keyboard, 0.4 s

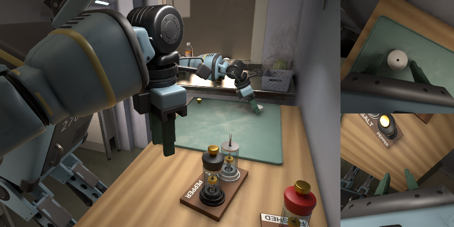R -27 232 380, 0 100 0, 48 0 -88, 39. L 377 426 979, 49 87 -9, -17 0 -99, 73. Base. Camera 1272, -2 41 91, 100 5 0

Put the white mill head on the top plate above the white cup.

L> q1 x26
